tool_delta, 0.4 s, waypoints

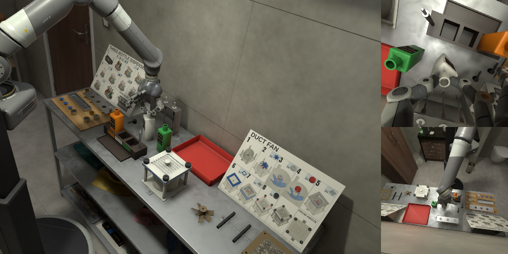R -99 802 1236, 0 100 0, -87 0 49, 17, tips 0 -22 175, 30 109 168, 0 18 177, -30 109 169. Base. Camera 978, 7 57 82, 99 -13 0

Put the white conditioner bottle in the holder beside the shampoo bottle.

R500500468500500500485t500518493i500488507m500472486r500487507 B500500500
